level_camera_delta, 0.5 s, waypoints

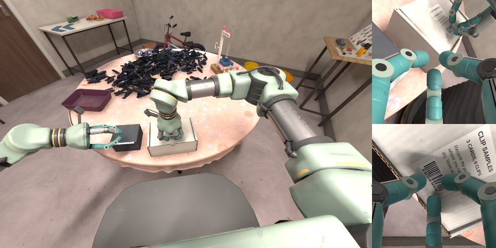R -63 469 348, -2 99 11, 78 -5 63, 20, tips 0 -19 147, 15 9 146, -16 9 146. L -264 415 317, 83 39 40, 50 -84 -21, 14, tips 0 15 146, 13 -7 147, -13 -7 147. Base. Head -8 48. Camera 578, 0 75 67, 100 0 0

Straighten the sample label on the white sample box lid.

R511472507500500500518t500488500i512506500m489506500 L500499500500500500518t500513500i511494500m489494500 B500500500
